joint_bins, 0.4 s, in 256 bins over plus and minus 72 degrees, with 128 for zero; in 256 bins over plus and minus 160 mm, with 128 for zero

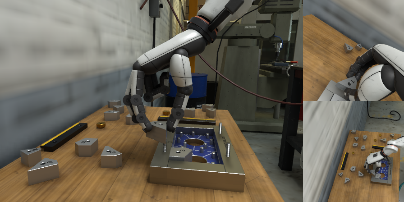R joints -14 -3 121 -8 27 8, 581 164 105, 0 14 -99, 100 6 1, 27, tips 21 41 177, 34 88 178, 9 92 178, -14 61 80, -31 59 72. Torso joints 455. Base. Camera 520 618 243, 16 -97 -20, -99 -16 1

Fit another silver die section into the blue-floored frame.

138 128 128 172 138 55 23 128 128 128 128 128 128 128 128 128 128 128 128 128 128 128 128 128 128 128
